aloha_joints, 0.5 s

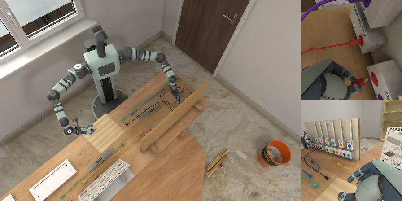R joints 100 64 66 74 32 -59 -63, 512 -285 201, -38 69 -62, 87 49 1, 15, tips 13 20 104, 13 59 105, 5 37 62, -8 34 55. L joints 78 67 87 71 51 12 51, 570 504 57, 76 -27 -59, 32 -64 70, 0, tips 13 -36 104, 13 -56 105, 6 -37 53, -8 -36 47. Torso joints 746. Base. Camera 1280 -248 1892, -41 25 -88, 45 89 5
[1.361, 1.162, 1.520, 1.245, 0.888, 0.205, 0.897, 0.00, 0.013, -0.036, 0.104, 0.013, -0.056, 0.105, 0.006, -0.037, 0.053, -0.008, -0.036, 0.047, 1.752, 1.112, 1.157, 1.292, 0.563, -1.022, -1.091, 0.18, 0.013, 0.020, 0.104, 0.013, 0.059, 0.105, 0.005, 0.037, 0.062, -0.008, 0.034, 0.055, 0.746, 0.000, 0.000, 0.000]

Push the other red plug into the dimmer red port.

[1.360, 1.161, 1.520, 1.247, 0.887, 0.208, 0.900, 0.01, 0.015, -0.050, 0.098, 0.015, -0.042, 0.100, 0.006, -0.037, 0.053, -0.008, -0.035, 0.048, 1.752, 1.112, 1.157, 1.292, 0.563, -1.022, -1.091, 0.19, 0.012, 0.020, 0.104, 0.013, 0.058, 0.105, 0.005, 0.036, 0.062, -0.008, 0.034, 0.055, 0.746, 0.000, 0.000, 0.000]
